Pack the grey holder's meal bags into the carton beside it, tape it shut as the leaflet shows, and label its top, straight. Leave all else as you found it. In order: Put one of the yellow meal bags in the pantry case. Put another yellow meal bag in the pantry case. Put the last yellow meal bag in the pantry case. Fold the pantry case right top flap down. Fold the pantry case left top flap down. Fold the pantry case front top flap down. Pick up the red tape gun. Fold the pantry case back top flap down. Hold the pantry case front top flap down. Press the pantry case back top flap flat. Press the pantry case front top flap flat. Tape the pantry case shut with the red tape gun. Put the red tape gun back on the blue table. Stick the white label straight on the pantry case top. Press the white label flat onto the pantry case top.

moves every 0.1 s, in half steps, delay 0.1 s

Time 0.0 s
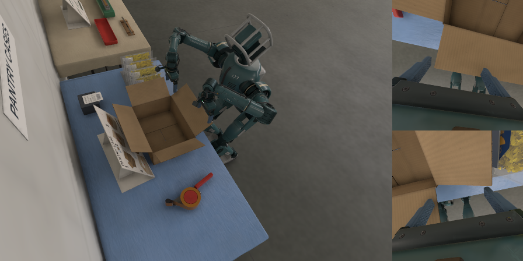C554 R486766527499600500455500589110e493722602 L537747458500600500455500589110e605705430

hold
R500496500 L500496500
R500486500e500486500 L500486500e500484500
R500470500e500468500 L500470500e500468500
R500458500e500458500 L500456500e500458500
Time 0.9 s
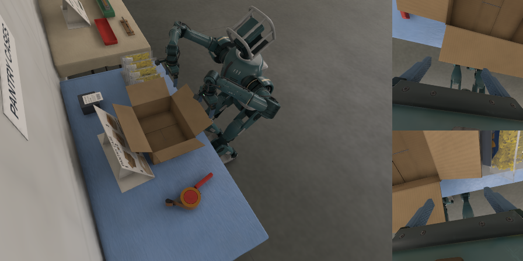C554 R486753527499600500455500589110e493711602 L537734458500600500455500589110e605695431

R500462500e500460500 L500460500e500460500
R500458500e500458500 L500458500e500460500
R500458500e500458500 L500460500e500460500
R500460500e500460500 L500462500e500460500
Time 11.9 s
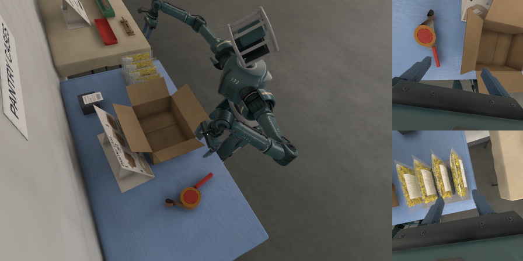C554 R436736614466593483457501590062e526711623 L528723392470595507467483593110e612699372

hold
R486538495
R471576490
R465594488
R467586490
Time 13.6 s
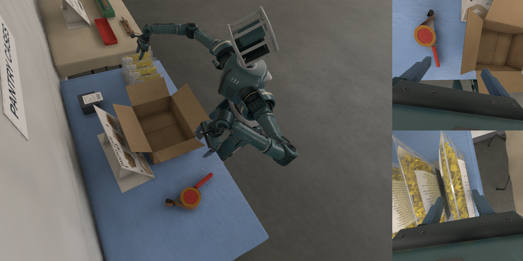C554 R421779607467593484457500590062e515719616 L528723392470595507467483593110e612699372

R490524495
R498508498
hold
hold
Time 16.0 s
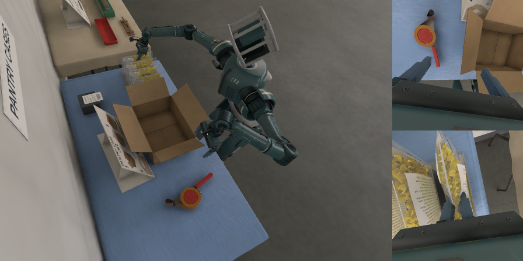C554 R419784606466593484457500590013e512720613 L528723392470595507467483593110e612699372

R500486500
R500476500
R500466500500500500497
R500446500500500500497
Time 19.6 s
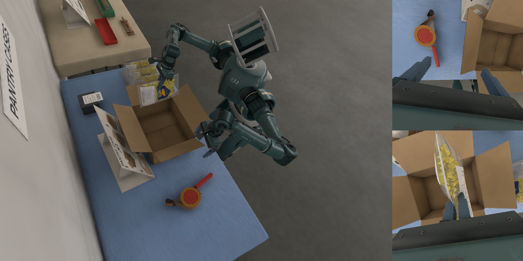C554 R473723477469594485456500590006e490690558 L528723392470595507467483593110e612699372

R542498384
R542498384e527488390
R542500386e537488390
R539510396498500500500e539498400
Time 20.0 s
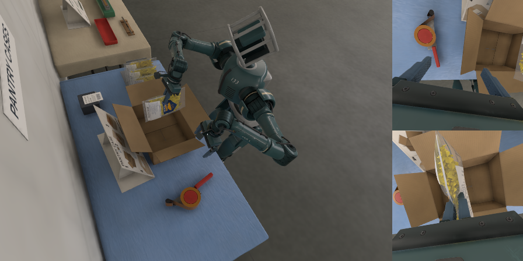C554 R483723452469594485455499589006e494688534 L528723392470595507467483593110e612699372

R532528414e533512420
R527548432e524524437
R521566449e515530453
R514556469
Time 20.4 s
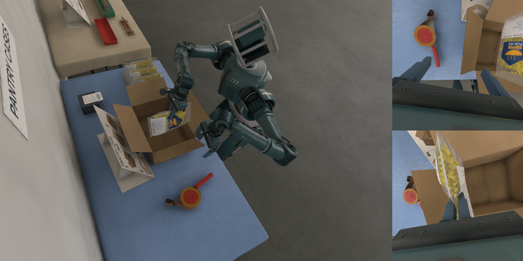C554 R491730433470594485455500589006e502690515 L528723392470595507467483593110e612699372

R505528486
R500504498500500500500
hold
hold
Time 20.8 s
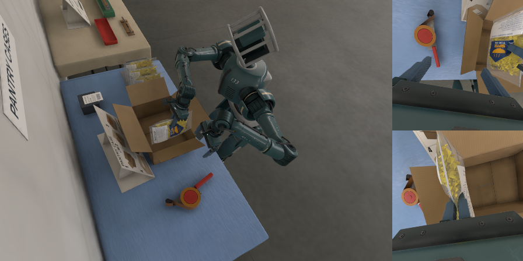C554 R493738428469594485455500589006e503694511 L528723392470595507467483593110e612699372

hold
hold
hold
hold
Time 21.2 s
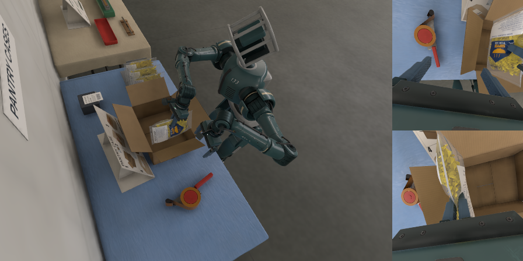C554 R493737428470594485455500589006e503694511 L528723392470595507467483593110e612699372

hold
hold
hold
R500538502
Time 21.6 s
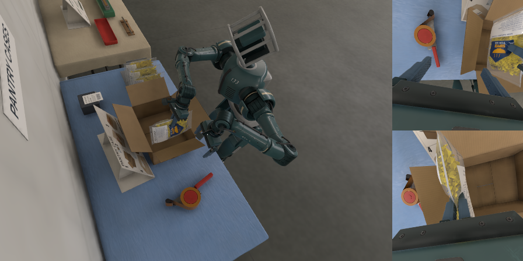C554 R493737428470594485455500589006e503694512 L528723392470595507467483593110e612699372

R500580502
R498600500
R498596500e490546501
R502598502e492544501
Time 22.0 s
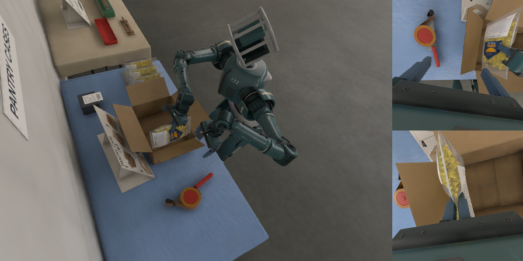C554 R493751429470594485455500589006e501701512 L528723392470595507467483593110e612699372

R500594502e496542496
R500596502
R500590502498500500500
R497570510486500493500
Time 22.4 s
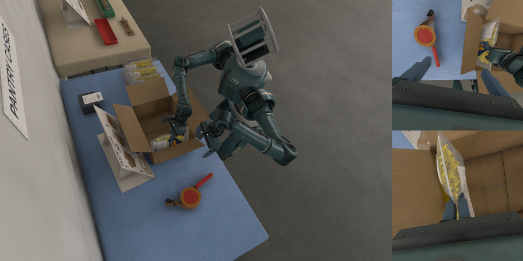C554 R492773429470594485455500589006e500711511 L528723392470595507467483593110e612699372

R491552521477500486500
R486540531473500482500
R486536533475498480500
R484536537479498481505
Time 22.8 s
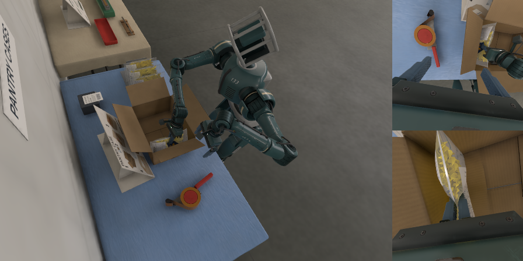C554 R491785433478593472455516588006e494721522 L528723392470595507467483593110e612699372

R483536541481498481500e481532573
R483536539483496481500
R484536537485496481500
R484538533487496483500
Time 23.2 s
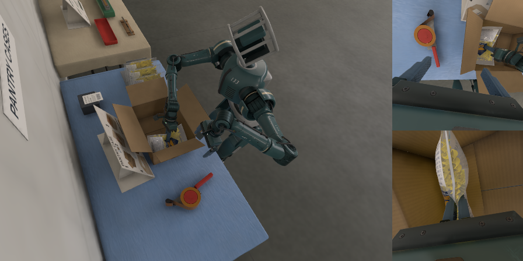C554 R487792441491590458458535583005e490728538 L528723392470595507467483593110e612699372

R486536531487496485500
R491522519
R498510506498500498500
hold
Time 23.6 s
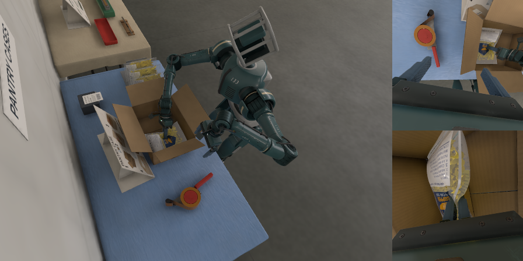C554 R484798447502586449460547579005e489734548 L528723392470595507467483593110e612699372

hold
hold
hold
R500502500502498500540
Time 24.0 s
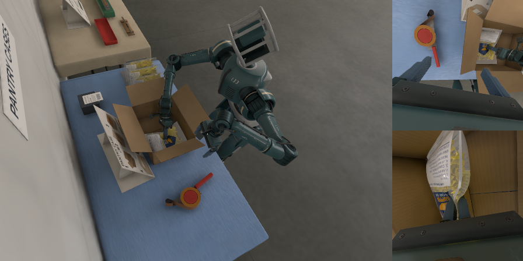C554 R484798447502586449460547579005e489735548 L528723392470595507467483593110e612699372

R500502502502498498540
R500500504500500498540
R498496506500500500500
R493488514
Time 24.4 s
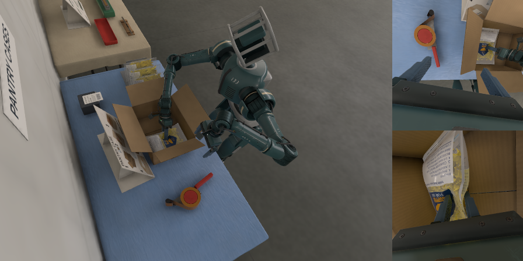C554 R484799447503586450460547579033e489735548 L528723392470595507467483593110e612699372

R489478521
R486470527502500502500
R486458527504500502500e492468524
R488434525514500507500e489446509
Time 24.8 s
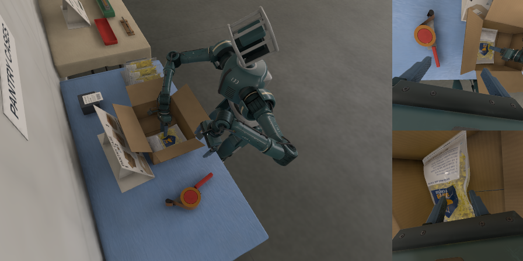C554 R481794452502587450460546579050e489732552 L528723392470595507467483593110e612699372

R493412522521500511500e489426491
R499402520525500514500
R500400524525502514500
R500398532527502514500
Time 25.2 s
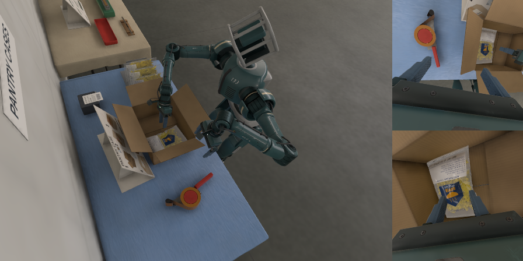C554 R480775457493593464457530585050e486719553 L528723392470595507467483593110e612699372

R503398540529500514500
R507400547531500516500e511416491
R507406547529500516500e514418493
R506440530519500509500e511450493
